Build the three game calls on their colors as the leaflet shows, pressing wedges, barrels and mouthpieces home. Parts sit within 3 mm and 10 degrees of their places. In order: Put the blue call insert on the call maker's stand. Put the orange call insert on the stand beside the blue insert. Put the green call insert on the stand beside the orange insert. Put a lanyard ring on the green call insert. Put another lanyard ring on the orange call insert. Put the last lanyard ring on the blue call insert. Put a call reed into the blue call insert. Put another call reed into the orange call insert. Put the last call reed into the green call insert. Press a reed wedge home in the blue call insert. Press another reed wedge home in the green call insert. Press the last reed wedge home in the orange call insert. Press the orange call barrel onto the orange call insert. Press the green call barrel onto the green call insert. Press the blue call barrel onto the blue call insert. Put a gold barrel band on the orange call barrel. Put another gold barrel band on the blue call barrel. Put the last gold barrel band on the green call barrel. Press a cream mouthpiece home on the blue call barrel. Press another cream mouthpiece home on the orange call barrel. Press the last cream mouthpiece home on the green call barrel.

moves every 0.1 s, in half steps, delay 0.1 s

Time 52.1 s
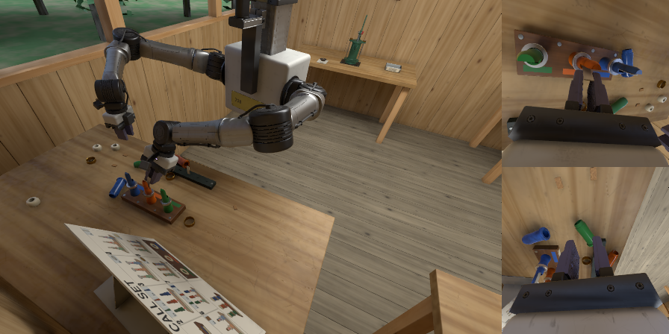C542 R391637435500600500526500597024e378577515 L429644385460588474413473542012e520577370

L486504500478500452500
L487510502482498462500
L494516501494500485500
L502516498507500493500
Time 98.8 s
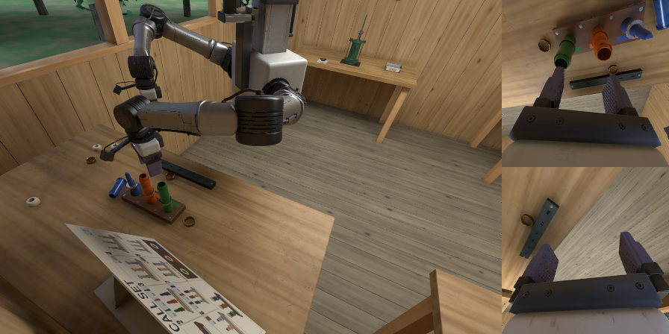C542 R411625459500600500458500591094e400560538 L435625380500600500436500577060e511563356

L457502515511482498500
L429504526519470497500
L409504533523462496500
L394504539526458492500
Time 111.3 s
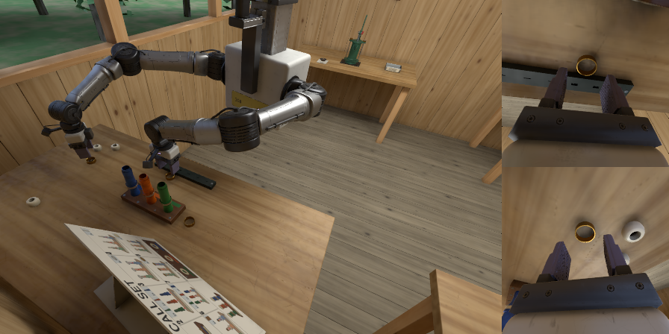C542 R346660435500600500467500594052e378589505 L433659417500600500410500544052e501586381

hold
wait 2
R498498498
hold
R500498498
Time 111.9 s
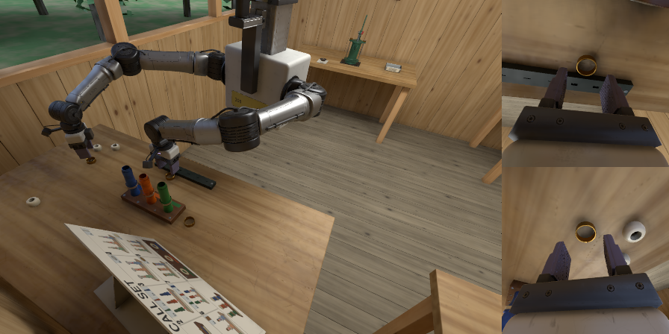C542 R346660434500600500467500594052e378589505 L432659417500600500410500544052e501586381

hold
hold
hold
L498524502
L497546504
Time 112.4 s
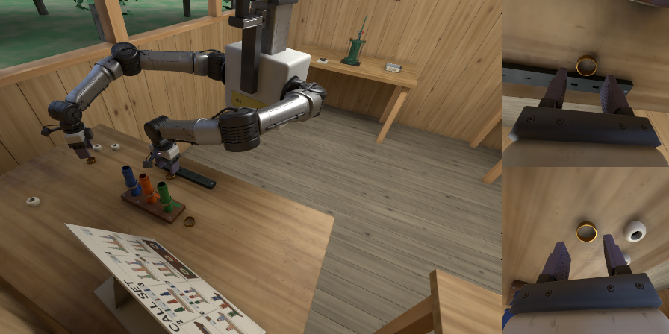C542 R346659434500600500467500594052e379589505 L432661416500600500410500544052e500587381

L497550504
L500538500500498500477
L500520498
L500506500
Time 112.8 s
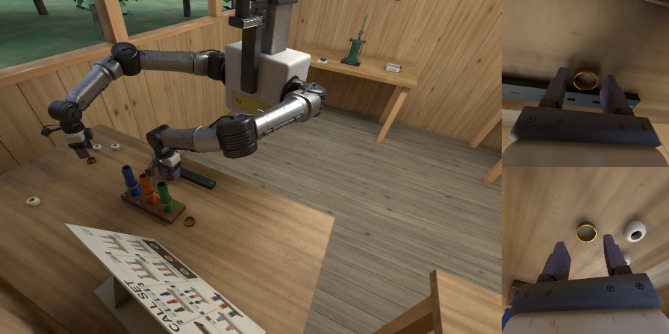C542 R346659434500600500467500594052e379589505 L432669417500600500410500543052e499593382

hold
hold
hold
hold
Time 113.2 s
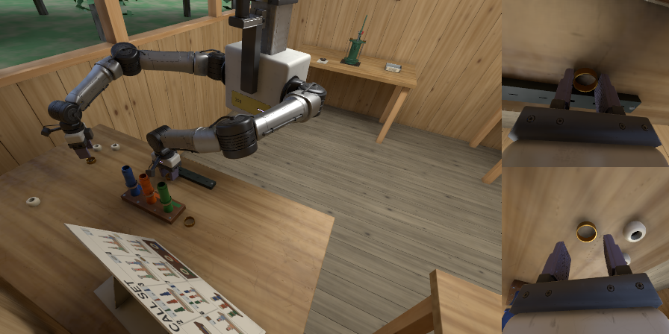C542 R346659434500600500467500594052e379589505 L432669417500600500410500543035e499593382

hold
L500494500500500500494
L500472500
L498444500
L498412498
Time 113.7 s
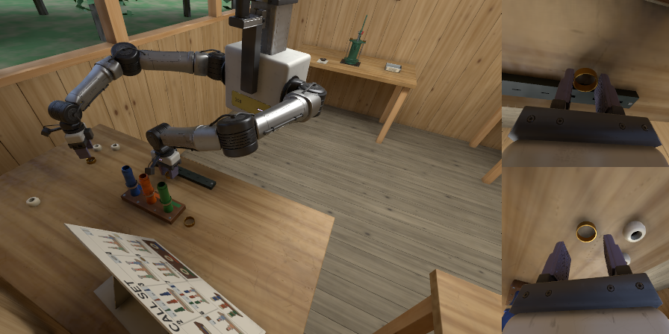C542 R346659434500600500467500594052e379589505 L432665417500600500410500543034e499591381

L497390491e517432497
L494386466e523434494
L488398437e526452490
L485420410e527472486
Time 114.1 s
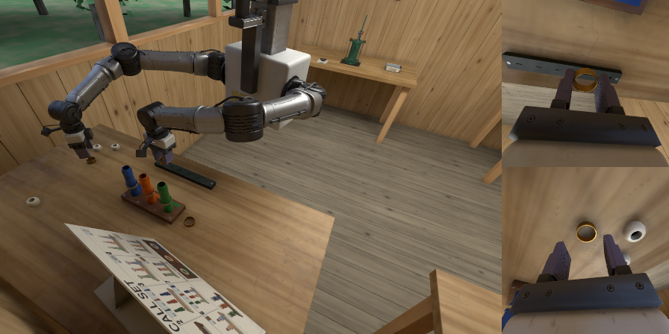C542 R346659434500600500467500594052e379589505 L431640410500600500410500543034e504577380

L482440393e520488487
L481450387500498500500e512494492
L481460395e507498497
L487488425e498506500
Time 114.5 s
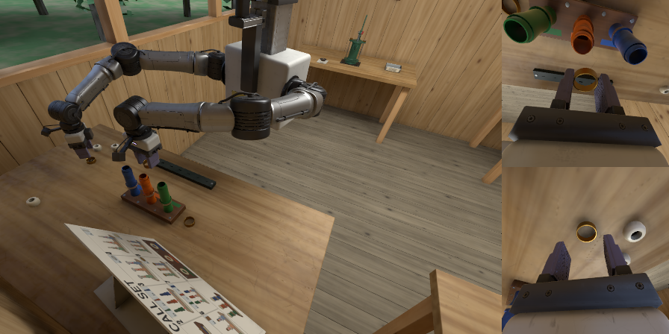C542 R346659434500600500467500594052e379589505 L427630390500600501410500543034e507575378

L491516456
L497520483
L499510496
hold
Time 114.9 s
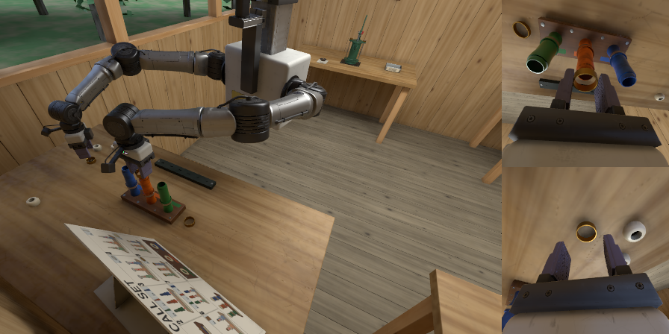C542 R346659434500600500467500594052e379589505 L426631381500600500410500543034e507577378

hold
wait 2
L500506502
L501514504502500500500
L502524502
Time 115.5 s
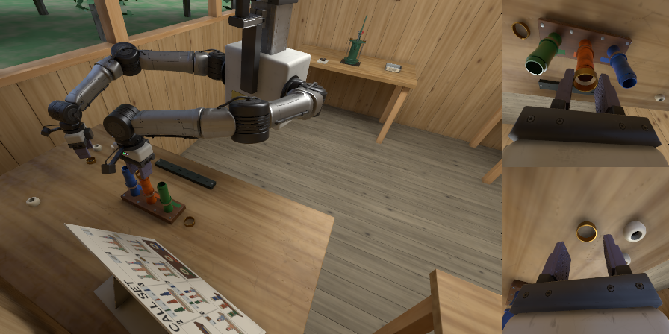C542 R346659434500600500467500594052e379589505 L425632381500600500410500543034e507577378

R500504500 L500534500
R500524502 L500552500
R499546504e501514492 L502570502
R501548504e501516492 L502566502
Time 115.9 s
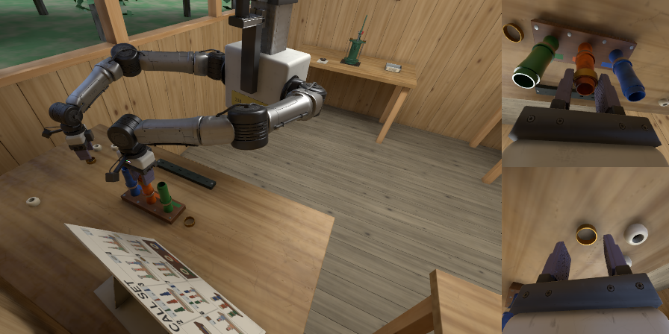C542 R346664434500600500467500594052e379591504 L426643382500600501410500543034e506584377

R502536500500500500477 L500548502500500500513
R500520498 L498524500
hold
R500500500
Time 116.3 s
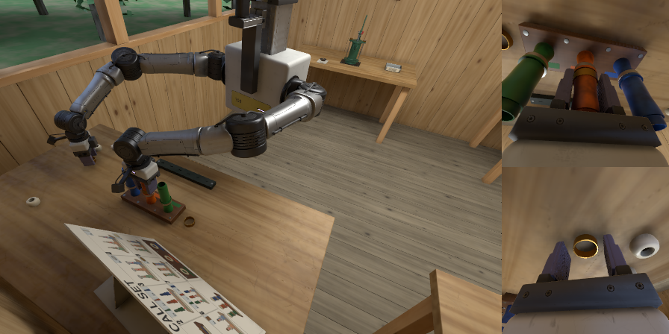C542 R346669434500600500467500594052e379593503 L426650382500600501410500543039e506587377

L500500500
hold
hold
hold
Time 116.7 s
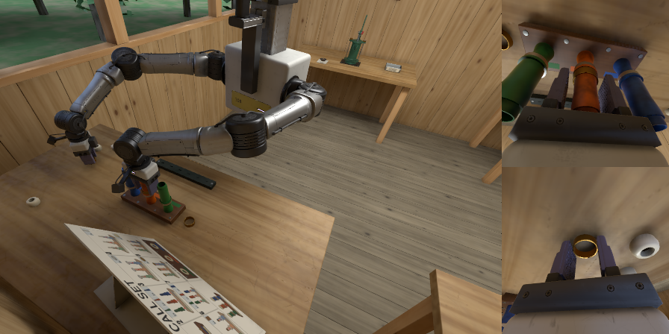C542 R346669434500600500467500594034e379593503 L426650382500600501410500543047e506587377

R500496500500500500494 L500496500
R500472500 L500472500
R505446497 L500446500
R530432477 L498422500
R560432456500502500500 L502410498500500498505
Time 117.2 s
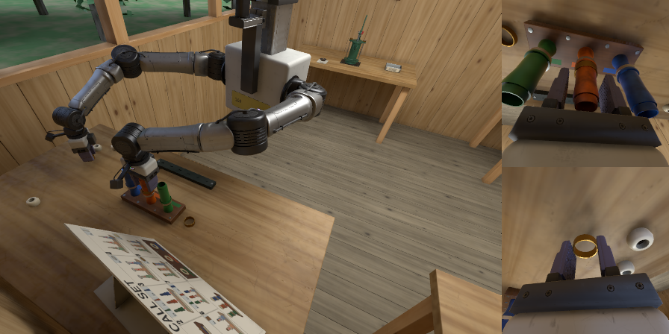C542 R346664434500600500467500594034e379590504 L426644382500600501410500543047e506584377

R583438439 L518410491
R593444433e517456460 L538424482500500500500
R597448429 L571462465e571466463
R599450430 L600500452e600484448
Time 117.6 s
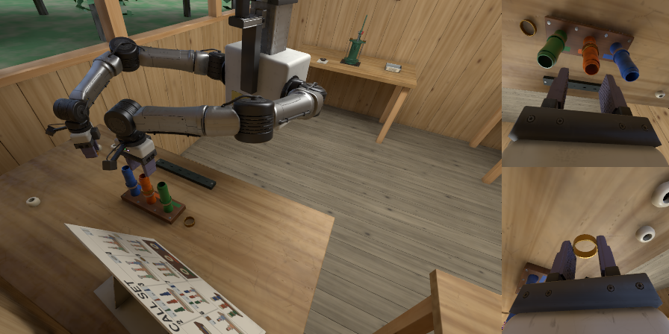C542 R365649421500600500468500595034e382579496 L431625379500600501410500543052e515573373

R599452430 L615524447500500500500e609500446
R599450430 L610536448e605510453
R597448429500502500500 L591562455500502500500
R595450431 L569590467
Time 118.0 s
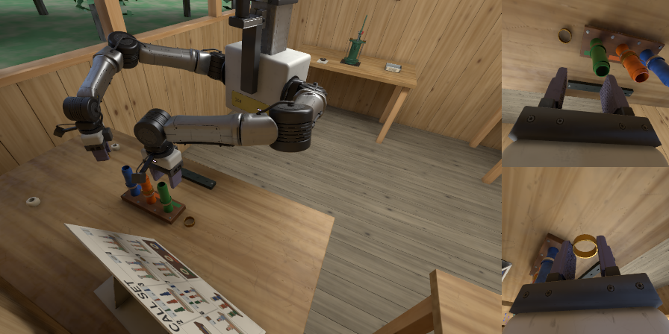C542 R384639407500600500468500595034e387574487 L452629369500600500410500543052e533573365

R592452435 L539610484
R588456438 L513614494
R563484454 L500594500e486540498
R537514474 L500564500498500500500e488526500
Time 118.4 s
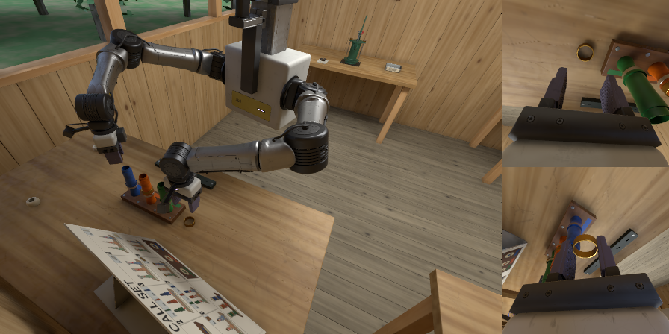C542 R406628392500600500469500595034e397569471 L461653365500600501410500544052e540586360

R514520490 L500532500
hold
hold
hold
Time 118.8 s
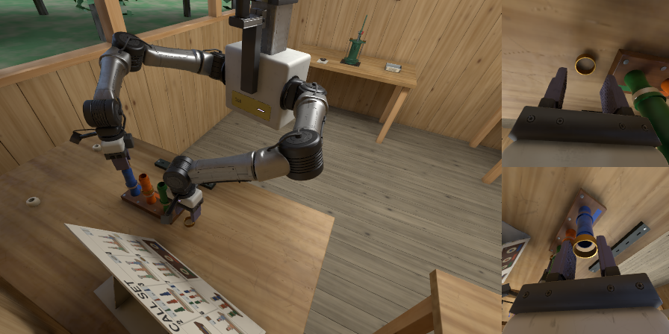C542 R409631389500600500469500595034e398570469 L462660365500600500410500544052e539588360

hold
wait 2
R500502502
hold
hold
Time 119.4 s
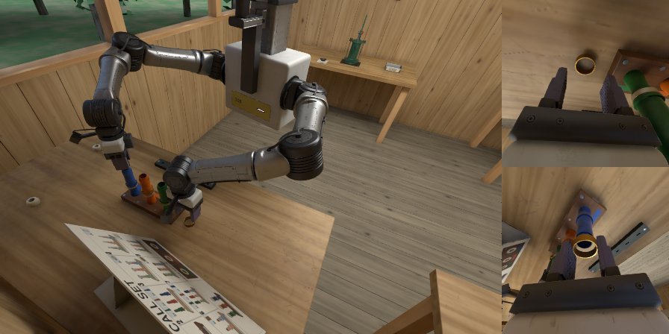C542 R409631390500600500469500595034e398570469 L461659365500600500410500544052e539588360

hold
R502500498
R506500499
R504506499
R502514500
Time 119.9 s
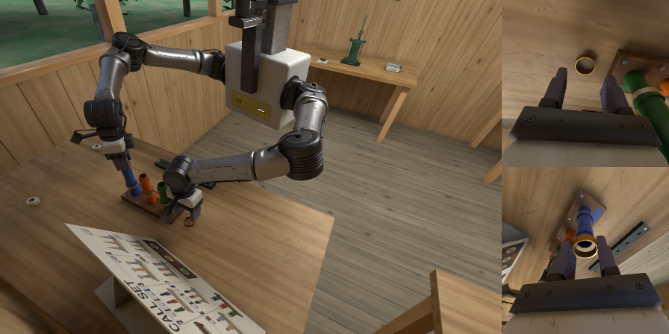C542 R409631390500600500469500595034e398570469 L462659365500600500410500543052e539588360

R500524500
R500534500 L500504500
R500554500e499520494 L500524498
R500568500 L500546498
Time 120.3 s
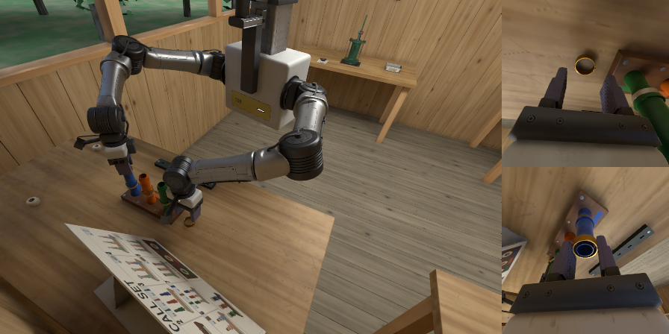C542 R409638389500600500469500595034e398573469 L461660364500600500410500543052e539588360

R500564500 L500548500
R500548500498500500513 L500538502500500500477
R498526500 L498520500
R498508500500500500500
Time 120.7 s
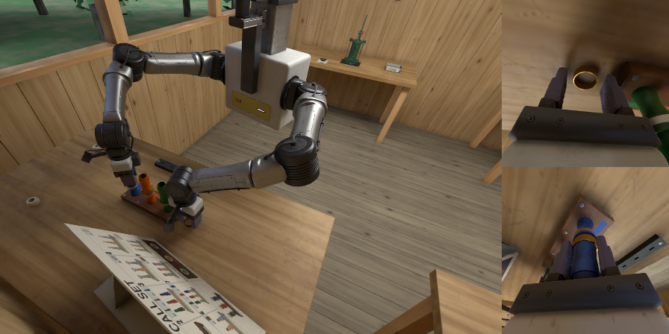C542 R409650390500600499469501595037e397579467 L461670364500600500410500543052e538594360

hold
hold
hold
hold
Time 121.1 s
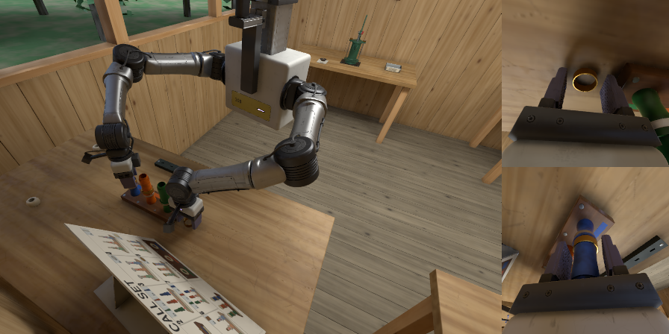C542 R409650389500600500469500595047e397579467 L461670364500600500410500543052e538594360

hold
hold
hold
R496496499 L500496500
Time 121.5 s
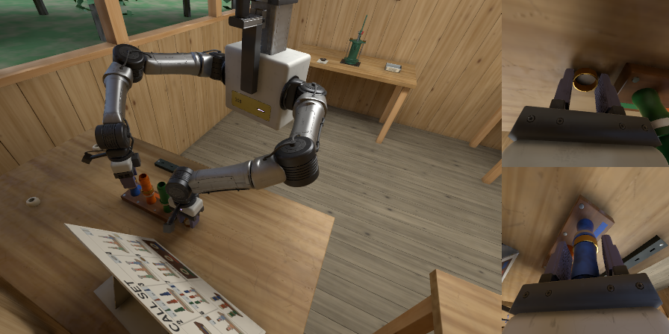C542 R409650389500600500469500595047e397579467 L461669364500600500410500543035e538594360

R479480492 L500476500
R461460489500500500505 L500450500500500500493
R452436494 L500418498
R450426510 L500396498
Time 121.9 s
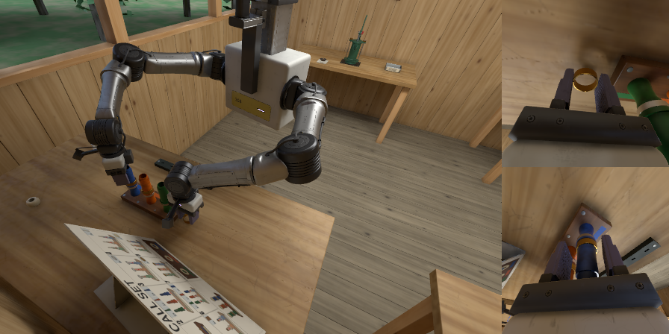C542 R404644388500600500469500595047e397579467 L461662364500600500410500543035e539591360

R437460546 L500386500e515436505
R421506582 L495384503e507434509
R414530601e448502592 L473394514500500500504
R416530601e454504593 L449410526
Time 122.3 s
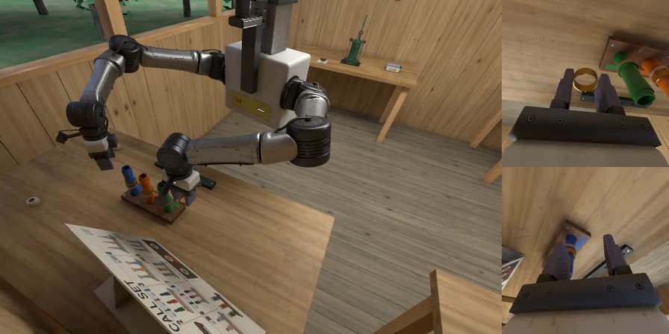C542 R387640403500600499469501595052e388575483 L459635365500600500410500543035e540576362

R416528601 L425442536
R414528601500498500500 L414474540
R414530601 L436512532
R416530601 L465528516
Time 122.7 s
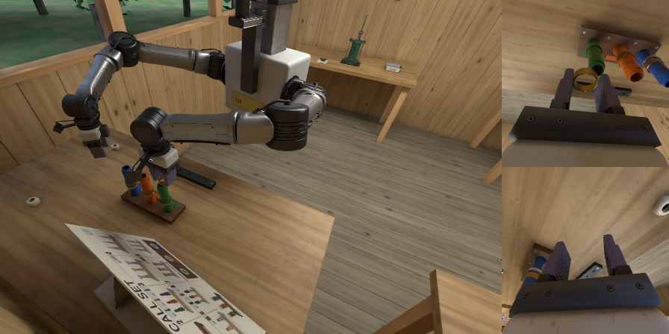C542 R368646425500600499468501595052e380579503 L444628373500600500410500543035e525573368

R418530600502500500500e484514580 L489524504500500500500
R418530598
R417528595
R422532590 L500500498
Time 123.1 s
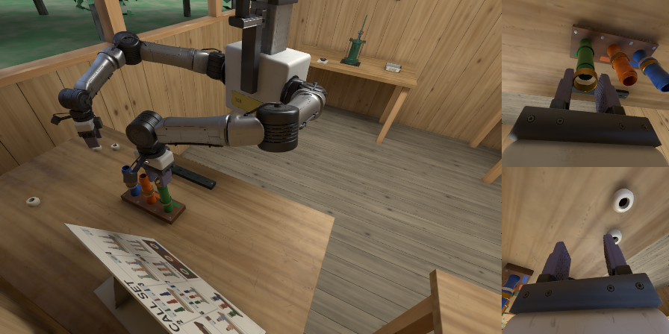C542 R353651443500600500468500595052e378581516 L442631373500600500410500543035e523575368

R446540564
R472542534
R490528510500498500500
hold
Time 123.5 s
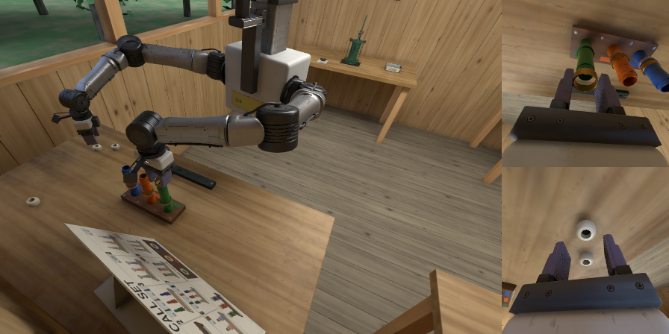C542 R343659455500600500468500595052e377587525 L442631373500600500410500543035e523575368

hold
hold
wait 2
R500500498
R502500498
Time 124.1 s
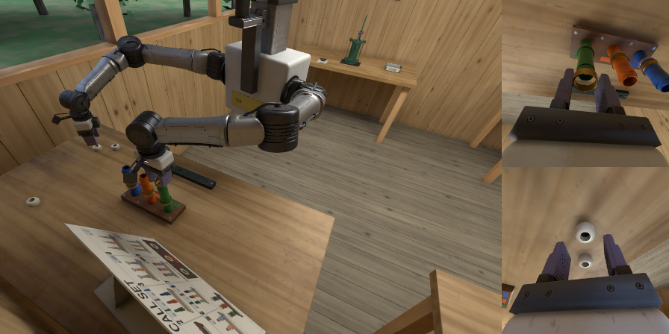C542 R342660455500600500467500594052e377588525 L442631373500600500410500543035e523575368

hold
R500500500
hold
hold
L500506500502500500500
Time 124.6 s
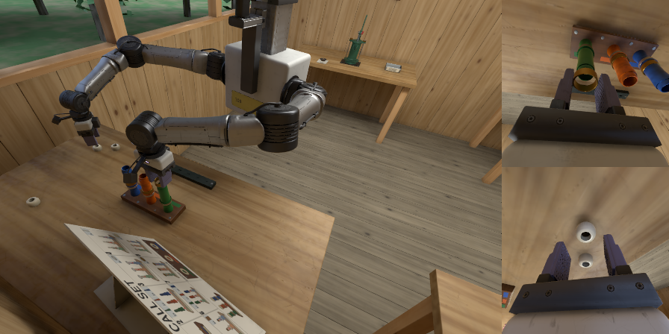C542 R343660455500600500467500594052e377588524 L442631373500600500410500543035e523575368

L500514502502500498500
L500524502
R500504500 L500534500
R500528500 L500554500
